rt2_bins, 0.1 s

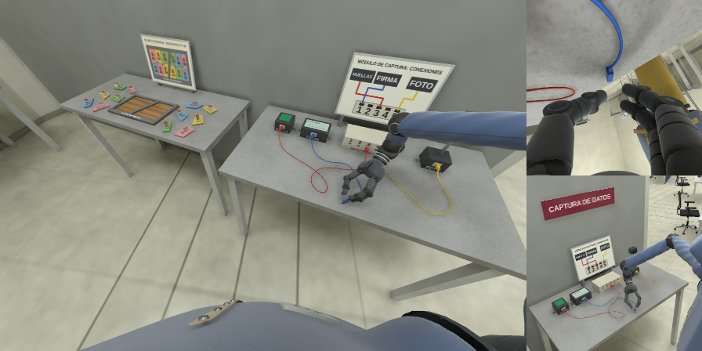R 616 -352 59, -53 59 -60, -84 -44 31, 22, tips 0 -23 176, 15 22 178, -15 21 178. Base. Camera 134 -5 740, 64 4 -77, 5 -100 -1

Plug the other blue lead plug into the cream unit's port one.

0 129 125 122 127 130 130 217 128 128 128 128 128 128 128 128 128 128 128 128
